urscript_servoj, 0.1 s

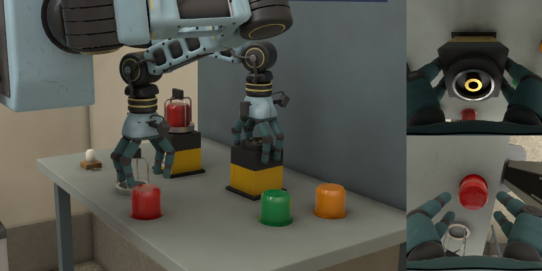R joints 96 16 -117 131 -103 67 111, 245 -25 88, 0 1 -100, -100 -9 0, 68, tips 19 -43 131, 19 42 131, -19 42 131, -19 -42 131. L joints 82 -1 -99 53 -91 79 -31, 535 -26 95, 0 0 -100, 8 -100 0, 78, tips 19 46 131, 19 -49 131, -19 -48 131, -19 46 131. Torso joints 779. Base. Camera -270 -1104 453, 51 83 -23, 85 -52 0
servoj([1.6715, 0.2855, -2.0411, 2.2843, -1.8015, 1.1722, 1.9306]) # right
rq_move(99) # right
set_thumb([0.019, -0.043, 0.131]) # right
set_index([0.019, 0.042, 0.131]) # right
set_middle([-0.019, 0.042, 0.131]) # right
set_ring([-0.019, -0.042, 0.131]) # right
servoj([1.4362, -0.0251, -1.7211, 0.9195, -1.5903, 1.3731, -0.5363]) # left
rq_move(76) # left
set_thumb([0.019, 0.046, 0.131]) # left
set_index([0.019, -0.049, 0.131]) # left
set_middle([-0.019, -0.048, 0.131]) # left
set_ring([-0.019, 0.046, 0.131]) # left
set_torso([0.779])
set_base([0.000, 0.000, 0.0000])

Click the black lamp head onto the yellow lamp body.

servoj([1.6735, 0.2903, -2.0389, 2.2810, -1.7946, 1.1714, 1.9204]) # right
rq_move(97) # right
set_index([0.019, 0.043, 0.131]) # right
servoj([1.4185, -0.0360, -1.7278, 0.8950, -1.5934, 1.3593, -0.5487]) # left
rq_move(111) # left
set_thumb([0.019, -0.002, 0.117]) # left
set_index([0.019, 0.022, 0.098]) # left
set_middle([-0.019, 0.022, 0.098]) # left
set_ring([-0.019, -0.021, 0.100]) # left
set_torso([0.778])
set_base([0.000, 0.000, -0.0001])
